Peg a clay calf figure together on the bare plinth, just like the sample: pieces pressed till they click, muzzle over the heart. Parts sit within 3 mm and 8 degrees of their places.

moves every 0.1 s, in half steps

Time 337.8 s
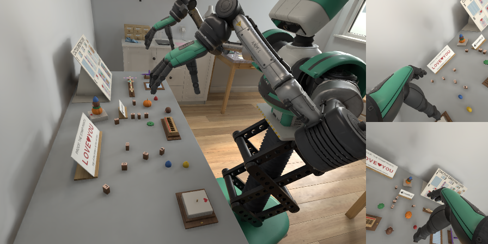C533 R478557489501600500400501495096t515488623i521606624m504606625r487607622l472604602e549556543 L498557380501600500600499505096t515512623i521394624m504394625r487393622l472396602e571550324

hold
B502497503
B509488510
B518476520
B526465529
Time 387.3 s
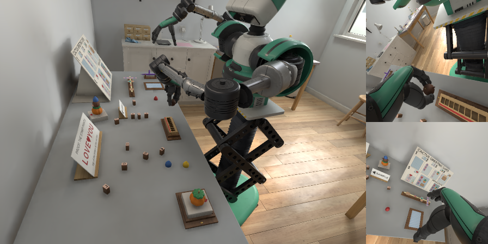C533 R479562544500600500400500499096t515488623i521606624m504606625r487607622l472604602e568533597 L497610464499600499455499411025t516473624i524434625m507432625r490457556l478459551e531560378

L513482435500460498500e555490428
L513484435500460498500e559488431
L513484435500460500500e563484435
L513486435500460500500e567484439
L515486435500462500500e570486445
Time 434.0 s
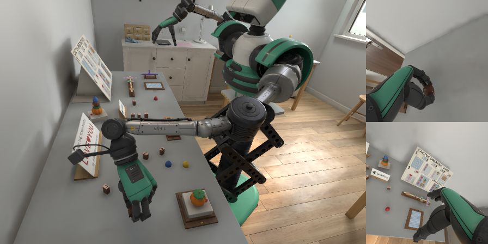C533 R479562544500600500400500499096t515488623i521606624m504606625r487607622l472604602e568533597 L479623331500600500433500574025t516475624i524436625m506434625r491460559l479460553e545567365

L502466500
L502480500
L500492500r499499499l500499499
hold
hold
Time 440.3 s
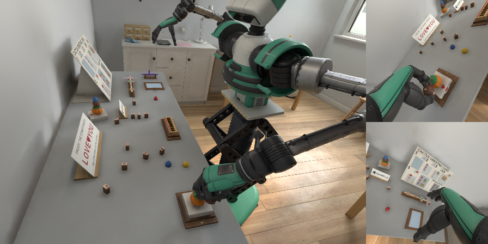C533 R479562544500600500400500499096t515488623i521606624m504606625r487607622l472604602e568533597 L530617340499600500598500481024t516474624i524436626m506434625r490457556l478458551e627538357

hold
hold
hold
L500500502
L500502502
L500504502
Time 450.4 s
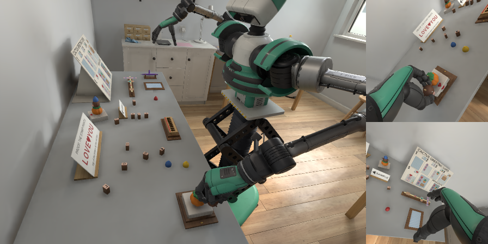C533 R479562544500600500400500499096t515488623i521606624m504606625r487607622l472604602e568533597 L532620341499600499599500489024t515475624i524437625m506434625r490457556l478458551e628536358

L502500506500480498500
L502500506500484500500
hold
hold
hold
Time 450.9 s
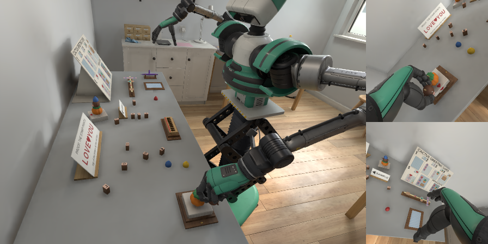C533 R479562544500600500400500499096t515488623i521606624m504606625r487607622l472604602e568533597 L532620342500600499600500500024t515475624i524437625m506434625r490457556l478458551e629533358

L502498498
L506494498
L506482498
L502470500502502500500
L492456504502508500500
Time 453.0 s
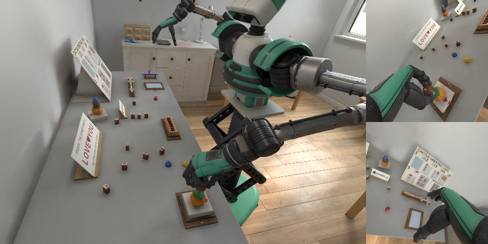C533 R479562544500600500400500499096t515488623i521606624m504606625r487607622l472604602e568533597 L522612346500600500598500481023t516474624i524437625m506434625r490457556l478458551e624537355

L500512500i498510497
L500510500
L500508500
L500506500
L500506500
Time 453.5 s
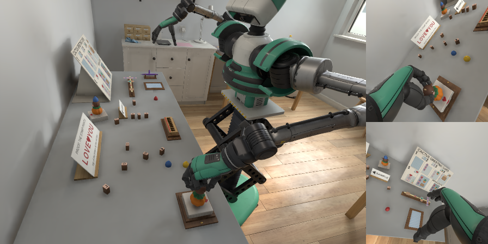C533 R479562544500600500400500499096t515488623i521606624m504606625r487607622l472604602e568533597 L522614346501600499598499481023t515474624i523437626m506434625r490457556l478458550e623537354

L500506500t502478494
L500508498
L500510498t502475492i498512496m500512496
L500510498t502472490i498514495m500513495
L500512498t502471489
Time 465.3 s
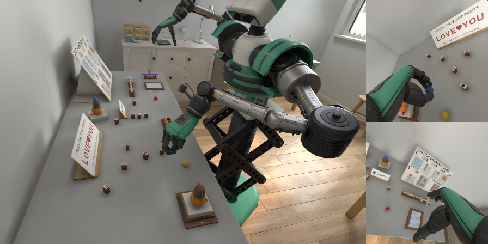C533 R479562544500600500400500499096t515488623i521606624m504606625r487607622l472604602e568533597 L501614384500600500577500563015t515469625i524440625m506438626r490457556l478458551e591558347

L541432430500502500500
L543442424500502500500
L545450420500504500500
L546466416
L548480412500502500500e586442536
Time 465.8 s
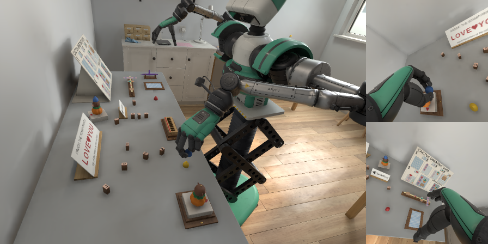C533 R479562544500600500400500499096t515488623i521606624m504606625r487607622l472604602e568533597 L513598363500600500579500561015t515469625i524440625m506438626r490457556l478458551e614539350

L547500418e570458535
L537514430
L528522449500502500500
L519520465
L511514482
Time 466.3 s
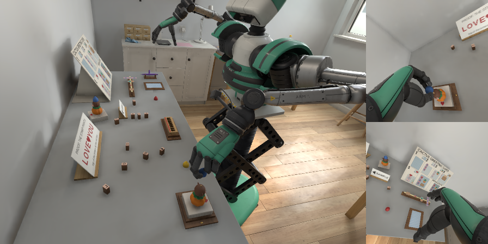C533 R479562544500600500400500499096t515488623i521606624m504606625r487607622l472604602e568533597 L522601347500600500580500560015t515469625i524440625m506438626r490457556l478458551e625531357

L504506492
hold
L500500500
hold
Lt501484496i498507498m500509496
L500504500t501479493i498510497m500512495r500500501
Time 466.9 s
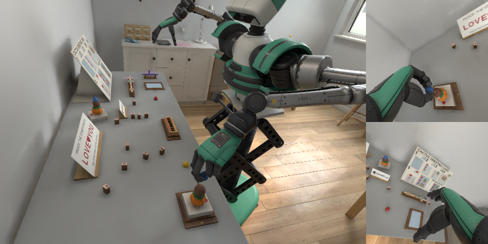C533 R479562544500600500400500499096t515488623i521606624m504606625r487607622l472604602e568533597 L523602346500600500580500560015t515469625i524440625m506438626r490457556l478458551e626531357

L498510500t501478492m500512494
L498512500i498510496
L498512500t502478492
L498512498
L500512500
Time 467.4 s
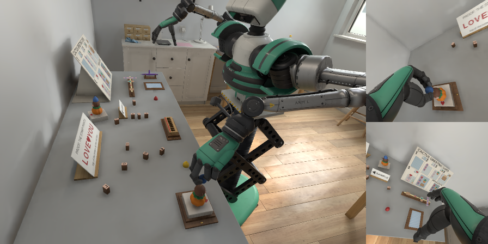C533 R479562544500600500400500499096t515488623i521606624m504606625r487607622l472604602e568533597 L522605346500600500580500560014t515469625i523441625m507438625r490457556l478458551e624532356

L500512500
L500512500
L500512498
L500510498
L500510500
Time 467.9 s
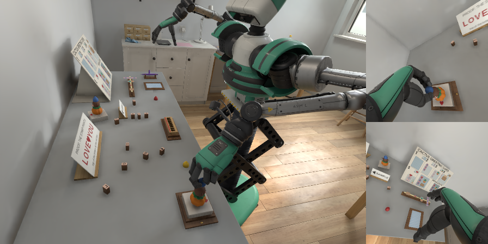C533 R479562544500600500400500499096t515488623i521606624m504606625r487607622l472604602e568533597 L522608346500600500580500560014t515469625i523441625m507438625r490457556l478458551e624532356

L500510500
L500510500
L500510500
L500508500
L500508500
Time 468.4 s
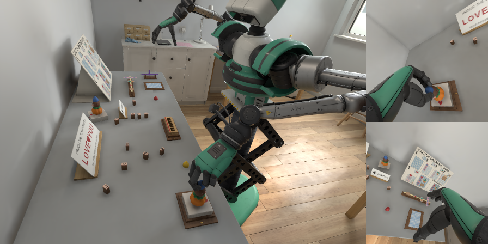C533 R479562544500600500400500499096t515488623i521606624m504606625r487607622l472604602e568533597 L522610346500600500580500560014t515469625i523441625m507438625r490457556l478458551e623533355

L500506500
L500506500
L500506500
L500508500
L500510500
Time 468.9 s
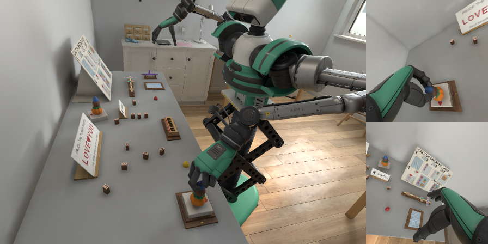C533 R479562544500600500400500499096t515488623i521606624m504606625r487607622l472604602e568533597 L522611346500600499580501560014t515469625i523441625m507438625r490457556l478458551e622533355

hold
L500500500500500500500
hold
hold
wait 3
Lt502480493i499508497m499511496r500500499
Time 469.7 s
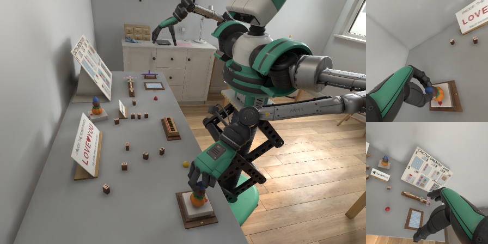C533 R479562544500600500400500499096t515488623i521606624m504606625r487607622l472604602e568533597 L522611346500600499580501560014t515469625i523441625m507438625r490457556l478458551e622533355

L502500500502500500500t501491498i499504499m499505499
Lt500501500i500499500m500499500r500500501
Lr500500501
Lt500502500i500499500m501499500
Lt500502500i500498500m500498500
Lt500504500i500496500m500496500
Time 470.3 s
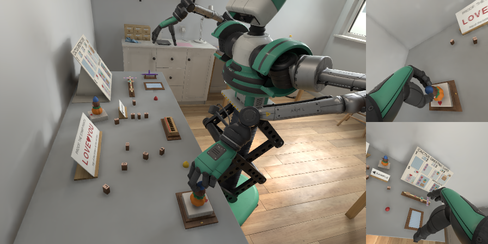C533 R479562544500600500400500499096t515488623i521606624m504606625r487607622l472604602e568533597 L522611346500600500580500560019t515471625i524439625m507436625r490457557l478459551e623533355

Lt500508500i500489500m500490500r500501502l500501501
Lm500492500r500503504l500502505
Lm499496500r500501504
Lr500503504
Lr500502503l501500504
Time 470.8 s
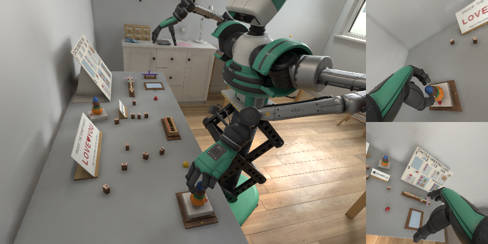C533 R479562544500600500400500499096t515488623i521606624m504606625r487607622l472604602e568533597 L522611346500600500580500560036t515479625i524428625m506427625r490459561l478461555e623533355

Lr500501503l501500504
L500498500r500500502
Lt500499500r500500502
Lr500500502
L500498500r500499501
L500494500
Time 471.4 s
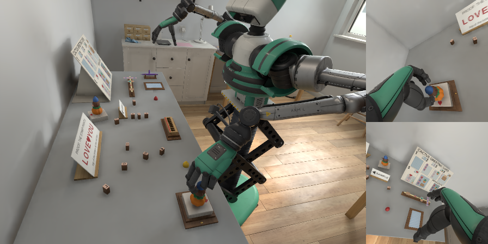C533 R479562544500600500400500499096t515488623i521606624m504606625r487607622l472604602e568533597 L522611346500600500580500560036t515478625i524428625m506427625r490460566l479461559e623533355

L500486500t500501500
L500474500t500507500i500494500m500494500
L500460502t500512500i500488500m500488500
L500444500t500516500i500484500m500484500
L502428500t500516500i500484500m500484500
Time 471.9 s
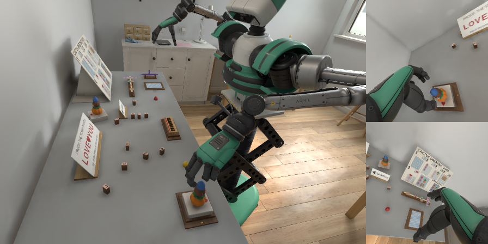C533 R479562544500600500400500499096t515488623i521606624m504606625r487607622l472604602e568533597 L522601346499600500580500560063t515492625i524414625m506413626r490460566l479461559e625531356

L502418500
L500414500
L500424500
L500438500
L500462500
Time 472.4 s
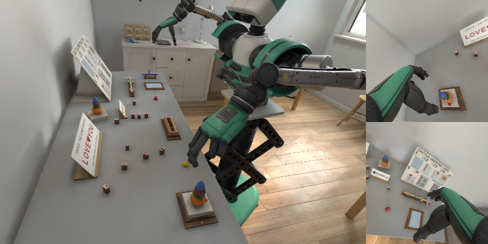C533 R479562544500600500400500499096t515488623i521606624m504606625r487607622l472604602e568533597 L522583346499600500580501560079t514500625i524406625m506406626r490460566l479461559e628529359

hold
hold
hold
hold
hold
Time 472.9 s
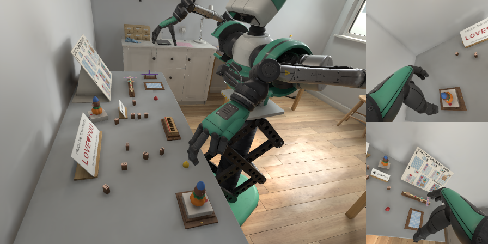C533 R479562544500600500400500499096t515488623i521606624m504606625r487607622l472604602e568533597 L522582346499600500580500560079t514500625i524406625m506406626r490460566l479461559e628529359

hold
hold
hold
hold
hold
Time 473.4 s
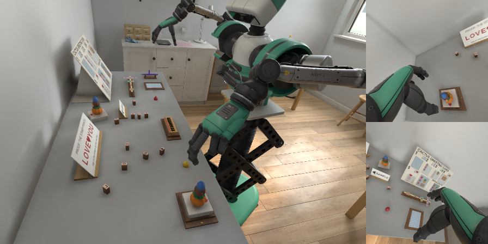C533 R479562544500600500400500499096t515488623i521606624m504606625r487607622l472604602e568533597 L522582346499600500580500560079t514500625i524406625m506406626r490460566l479461559e628529359

done
